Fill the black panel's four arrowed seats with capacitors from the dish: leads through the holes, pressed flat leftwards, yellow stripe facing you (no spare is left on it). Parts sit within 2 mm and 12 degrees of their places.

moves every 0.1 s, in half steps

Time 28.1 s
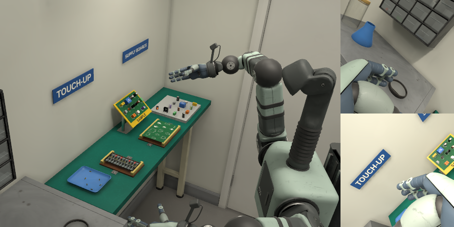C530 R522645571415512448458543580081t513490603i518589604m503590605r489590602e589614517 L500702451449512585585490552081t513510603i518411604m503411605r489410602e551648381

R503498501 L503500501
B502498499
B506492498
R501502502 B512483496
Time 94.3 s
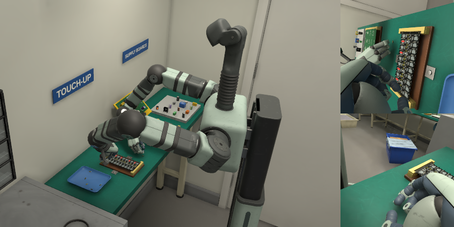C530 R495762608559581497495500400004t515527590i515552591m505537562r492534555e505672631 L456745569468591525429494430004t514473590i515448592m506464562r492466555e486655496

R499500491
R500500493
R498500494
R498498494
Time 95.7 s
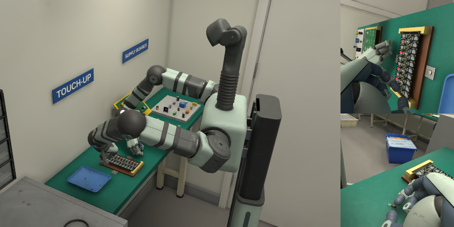C530 R494762606559581497495500400004t515527590i515552591m505537562r492534555e505673631 L456745569468591525429494430004t514473590i515448592m506464562r492466555e486655496

R511496505
R507498503
R502498503
R502498503
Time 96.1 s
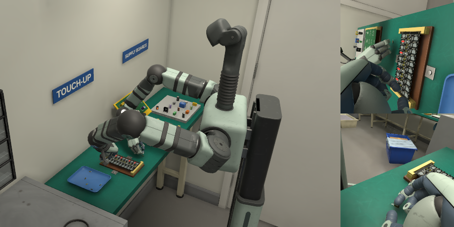C530 R495761607559581497495500400004t515527590i515552591m505537562r492534555e505672631 L456745569468591525429494430004t514473590i515448592m506464562r492466555e486655496

R502500503
R502500503
R504498502
R504498502
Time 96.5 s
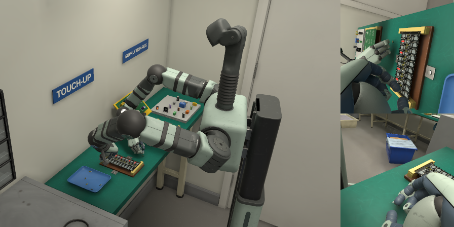C530 R495761608559580497495500400004t515527590i515552591m505537562r492534555e505672631 L456745569468591525429494430004t514473590i515448592m506464562r492466555e486655496

R502498503
hold
hold
R502500496
R500500493
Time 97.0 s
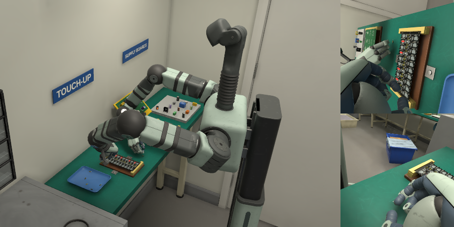C530 R495761608559581497495500400004t515527590i515552591m505537562r492534555e505672632 L456745569468591525429494430004t514473590i515448592m506464562r492466555e486655496

R499500491
R500500493
R500500493
R498498494
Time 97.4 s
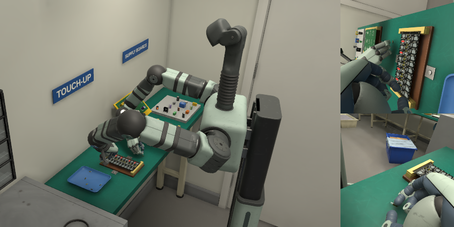C530 R494762607559581497495500400004t515527590i515552591m505537562r492534555e505673631 L456745569468591525429494430004t514473590i515448592m506464562r492466555e486655496

R497498492
R500500493
R501500494
hold
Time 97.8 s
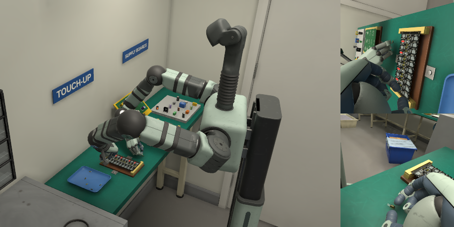C530 R493762605559580497495500400004t515527590i515552591m505537562r492534555e504673631 L456745569468591525429494430004t514473590i515448592m506464562r492466555e486655496

hold
hold
R507498503
R508498504
R509496506
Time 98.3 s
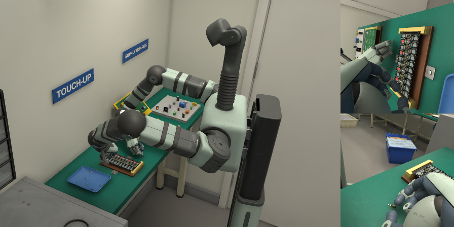C530 R494762606559581497495500400004t515527590i515552591m505537562r492534555e505673631 L456745569468591525429494430004t514473590i515448592m506464562r492466555e486655496

R511496505
R508498504
hold
R502498503
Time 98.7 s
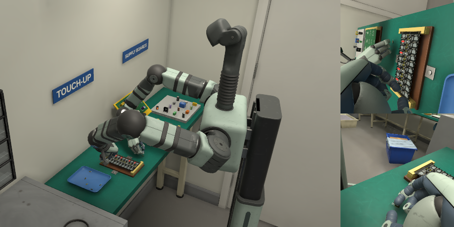C530 R495761607559581497495500400004t515527590i515552591m505537562r492534555e505672631 L456745569468591525429494430004t514473590i515448592m506464562r492466555e486655496

R502498503
R502498503
R502500503
R502500503
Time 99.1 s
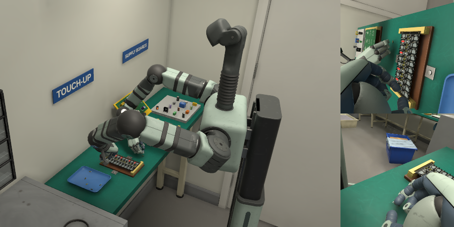C530 R495761608559581497495500400004t515527590i515552591m505537562r492534555e505672631 L456745569468591525429494430004t514473590i515448592m506464562r492466555e486655496

R504498502
hold
hold
R499500496
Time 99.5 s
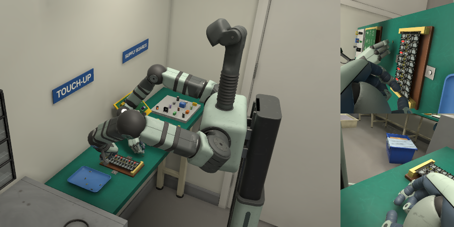C530 R495761608559581497495500400004t515527590i515552591m505537562r492534555e505672632 L456745569468591525429494430004t514473590i515448592m506464562r492466555e486655496

R498500494
R499500491
R499500491
R500500493
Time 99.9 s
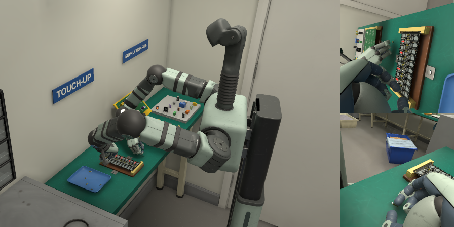C530 R494762607559581497495500400004t515527590i515552591m505537562r492534555e505673631 L456745569468591525429494430004t514473590i515448592m506464562r492466555e486655496

R500498493
R499498491
R500500493
R501500494
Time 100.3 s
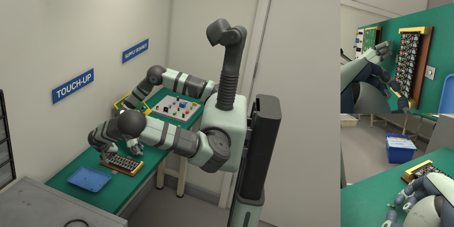C530 R493762606559580497495500400004t515527590i515552591m505537562r492534555e504673631 L456745569468591525429494430004t514473590i515448592m506464562r492466555e486655496

hold
hold
hold
R505498504
R509498506
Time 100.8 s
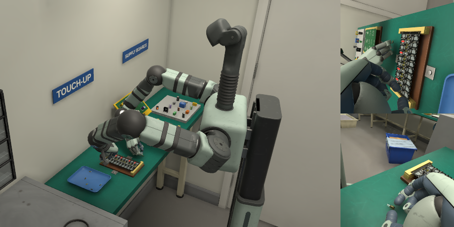C530 R493762606559581497495500400004t515527590i515552591m505537562r492534555e504673631 L456745569468591525429494430004t514473590i515448592m506464562r492466555e486655496

R509496506
R509496506
R506498506
hold
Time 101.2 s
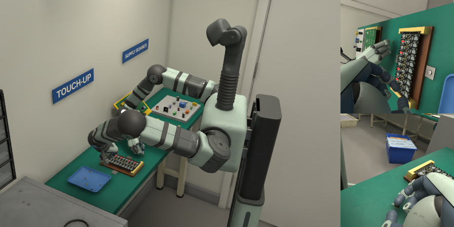C530 R495761607559581497495500400004t515527590i515552591m505537562r492534555e505672631 L456745569468591525429494430004t514473590i515448592m506464562r492466555e486655496

R504498502
R504498502
R502498503
R502500503
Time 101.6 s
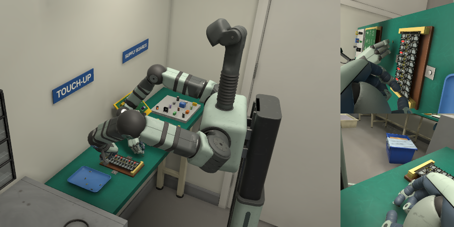C530 R495761608559581497495500400004t515527590i515552591m505537562r492534555e505672631 L456745569468591525429494430004t514473590i515448592m506464562r492466555e486655496

R502500503
R502498503
hold
hold
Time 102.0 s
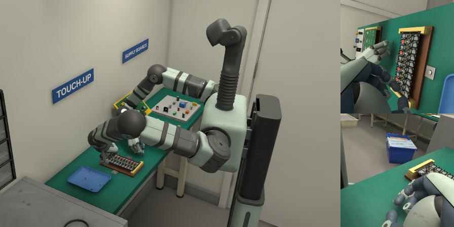C530 R495761609559581497495500400004t515527590i515552591m505537562r492534555e505672632 L456745569468591525429494430004t514473590i515448592m506464562r492466555e486655496

R502500496
R500500493
R499500491
R499500491
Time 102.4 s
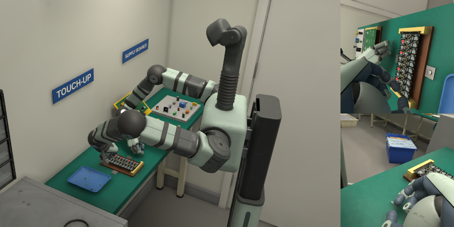C530 R494762607559581497495500400004t515527590i515552591m505537562r492534555e505672631 L456745569468591525429494430004t514473590i515448592m506464562r492466555e486655496

R500500493
R500498493
R499498491
R499500491
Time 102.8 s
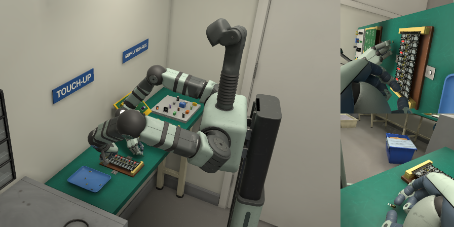C530 R493762606559581497495500400004t515527590i515552591m505537562r492534555e505673631 L456745569468591525429494430004t514473590i515448592m506464562r492466555e486655496

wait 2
R502498499
hold
R503498501
R505498504
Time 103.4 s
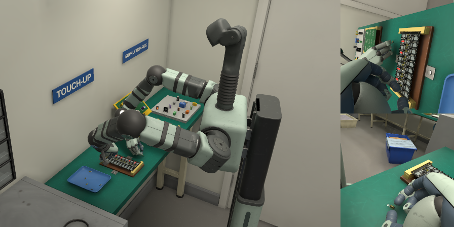C530 R493762606559581497495500400004t515527590i515552591m505537562r492534555e504673631 L456745569468591525429494430004t514473590i515448592m506464562r492466555e486655496

R509498506
R509496506
R509496506
R506498506
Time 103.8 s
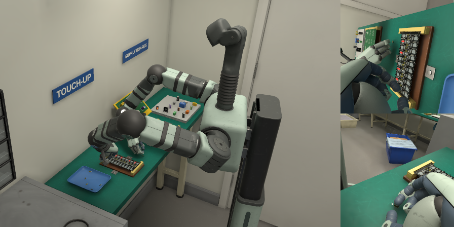C530 R495761607559580497495500400004t515527590i515552591m505537562r492534555e505672631 L456745569468591525429494430004t514473590i515448592m506464562r492466555e486655496

R505500504
R502500503
R502498503
hold
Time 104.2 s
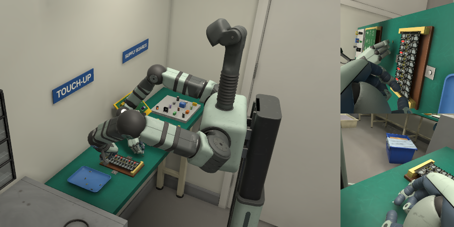C530 R495761608559581497495500400004t515527590i515552591m505537562r492534555e505672631 L456745569468591525429494430004t514473590i515448592m506464562r492466555e486655496

R504498502
R504498502
R502498503
hold
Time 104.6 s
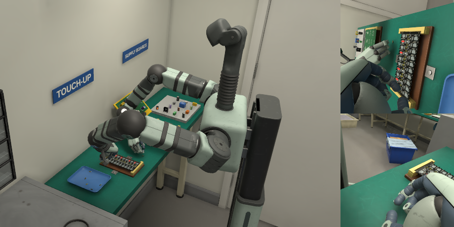C530 R495761609559581497495500400004t515527590i515552591m505537562r492534555e505672632 L456745569468591525429494430004t514473590i515448592m506464562r492466555e486655496

hold
R502500496
R500500493
R499500491
R499500491
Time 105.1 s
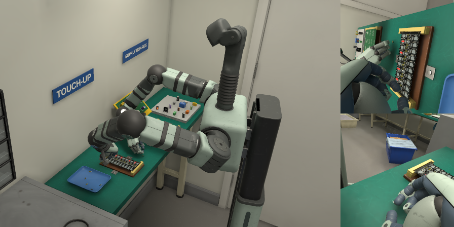C530 R494762608559581497495500400004t515527590i515552591m505537562r492534555e505672632 L456745569468591525429494430004t514473590i515448592m506464562r492466555e486655496

R499500491
R499498491
R499498491
R500500493
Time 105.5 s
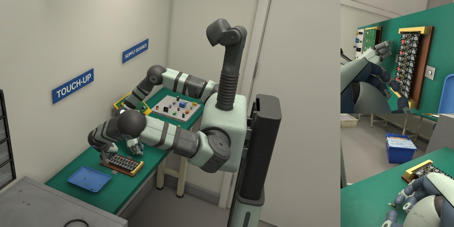C530 R493762606559581497495500400004t515527590i515552591m505537562r492534555e505673631 L456745569468591525429494430004t514473590i515448592m506464562r492466555e486655496

R501500494
hold
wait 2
Rt500504500i500497500
Rt500505500i501496500
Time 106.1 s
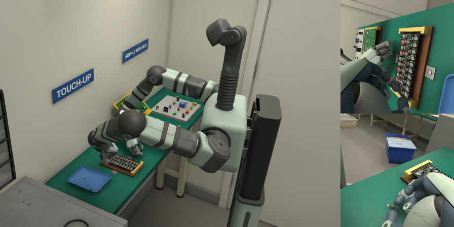C530 R493762605559581497495500400003t515528590i515551591m505537562r492534555e504673631 L456745569468591525429494430004t514473590i515448592m506464562r492466555e486655496

Rt500505500i501496500
Ri501495500
Rt500502500i500496500
Rt500503500i500496500
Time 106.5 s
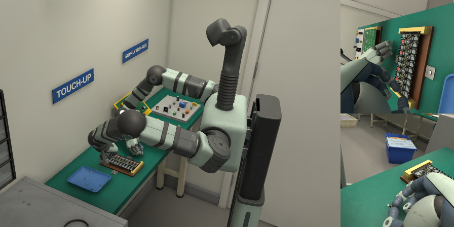C530 R493762605559581497495500400000t515533590i516545592m505537562r492534555e504673631 L456745569468591525429494430004t514473590i515448592m506464562r492466555e486655496

Rt500503500i500497500
Rt500504500
Rt500501499i500498499r500500499
Rt501502498i501497498m500500498r500500498
Ri501496498m500500497r500500497
Rt500502499
Rm500500497r500500498
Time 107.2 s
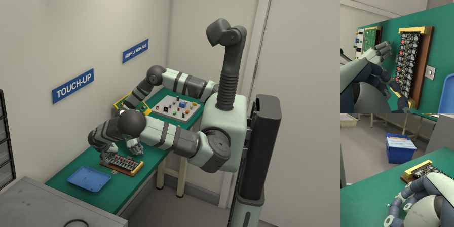C530 R493762605559581497495500400000t515534590i516543592m506537559r492534553e504673631 L456745569468591525429494430004t514473590i515448592m506464562r492466555e486655496

R503496501t500501499i500499499m500500499
R503488501t500498500i499503500m500500501r500500501
R489480502t500495500i499507500m500500503r500500503
R467474505500498500500t500494500i499508500m500500502
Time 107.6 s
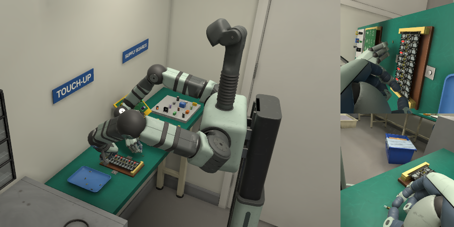C530 R492760606559581497495500400000t514532590i516546592m506537560r492534553e505672631 L456745569468591525429494430004t514473590i515448592m506464562r492466555e486655496

R466478506m500500502r500500502
R483488504
R498496501
Rm500500501
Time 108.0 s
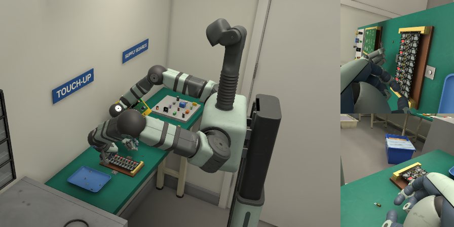C530 R487757607559580498495500400004t514528590i515552592m506537562r492534555e506674634 L456745569468591525429494430004t514473590i515448592m506464562r492466555e486655496

hold
R508500497
R516504494
R522508493
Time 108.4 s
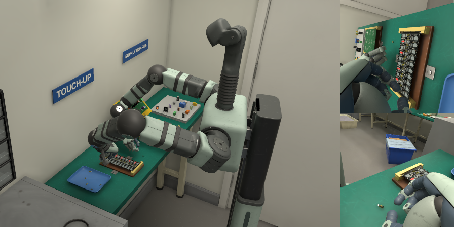C530 R489758606559580497495500400004t514527590i515552592m506536562r492534555e505673634 L456745569468591525429494430004t514473590i515448592m506464562r492466555e486655496

R524508493
R524508493
R524508493
R520508494
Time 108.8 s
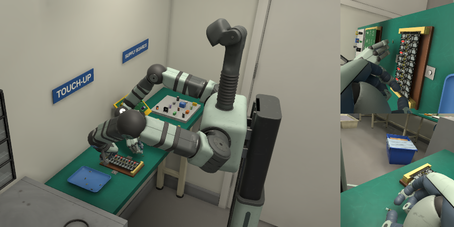C530 R494760605559580498496500400004t514527590i515552592m506536562r492534555e505671630 L456745569468591525429494430004t514473590i515448592m506464562r492466555e486655496

R511510498
R504510499
R502508499
hold
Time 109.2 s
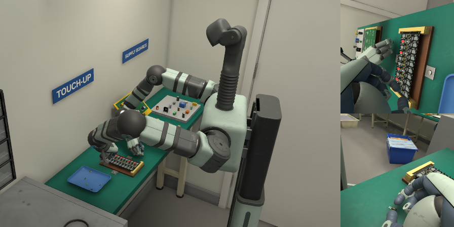C530 R494762605559580498496500400004t514527590i515552592m506536562r492534555e504672630 L456745569468591525429494430004t514473590i515448592m506464562r492466555e486655496

hold
hold
R505498504
R506498508
R506498508
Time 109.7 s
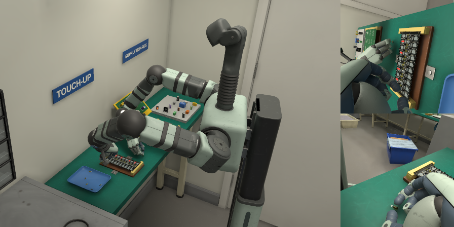C530 R494762606559580498496500400004t514527590i515552592m506536562r492534555e504672630 L456745569468591525429494430004t514473590i515448592m506464562r492466555e486655496

R506498508
R504498507
R503498505
R502498503
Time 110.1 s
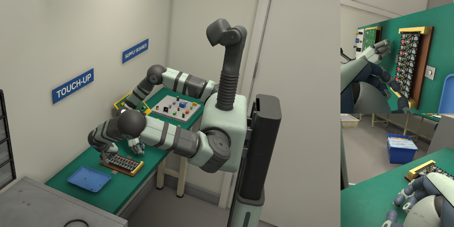C530 R495761608559580498495500400004t514527590i515552592m506536562r492534555e505672631 L456745569468591525429494430004t514473590i515448592m506464562r492466555e486655496

R502498503
hold
R504500502
R502500503
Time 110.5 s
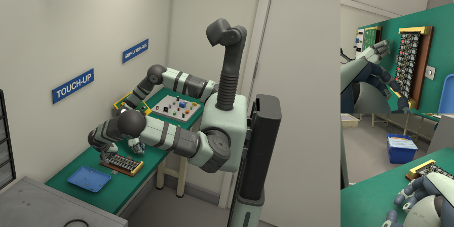C530 R495762608559580498495500400004t514527590i515552592m506536562r492534555e505672631 L456745569468591525429494430004t514473590i515448592m506464562r492466555e486655496

R502498503
hold
hold
R502500496
R500500493
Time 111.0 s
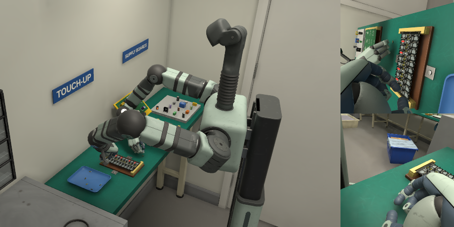C530 R495761609559580498495500400004t514527590i515552592m506536562r492534555e505672632 L456745569468591525429494430004t514473590i515448592m506464562r492466555e486655496

R499500491
R499498491
R499498491
R499500491
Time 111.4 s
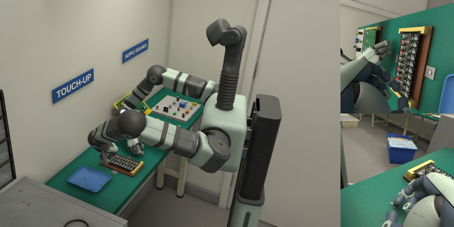C530 R494762607559580498496500400004t514527590i515552592m506536562r492534555e505673631 L456745569468591525429494430004t514473590i515448592m506464562r492466555e486655496

R499500491
R499500491
hold
hold
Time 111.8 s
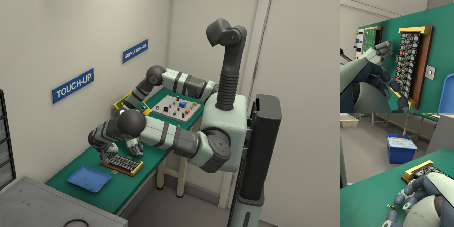C530 R493762605559580498496500400004t514527590i515552592m506536562r492534555e504673630 L456745569468591525429494430004t514473590i515448592m506464562r492466555e486655496

hold
R505498504
R507496507
R507496507
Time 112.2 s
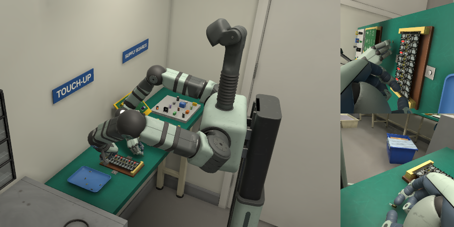C530 R494762606559581498496500400004t514527590i515552592m506536562r492534555e505673631 L456745569468591525429494430004t514473590i515448592m506464562r492466555e486655496

R509498506
R508498504
R505498504
R502498503
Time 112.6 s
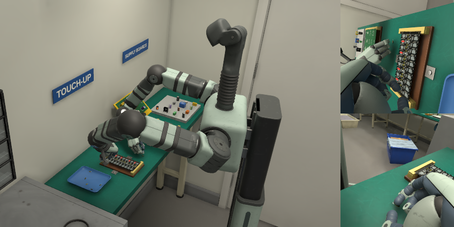C530 R495761608559580497495500400004t514527590i515552592m506536562r492534555e505672631 L456745569468591525429494430004t514473590i515448592m506464562r492466555e486655496

R502498503
R502500503
R502500503
R504498502
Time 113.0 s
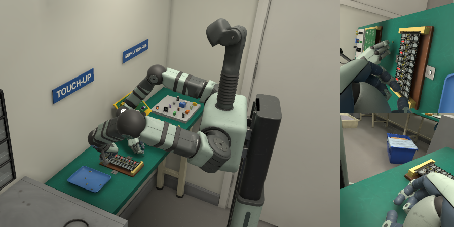C530 R495761608559580497495500400004t514527590i515552592m506536562r492534555e505672632 L456745569468591525429494430004t514473590i515448592m506464562r492466555e486655496

R504498502
hold
hold
R501500497
R500500493
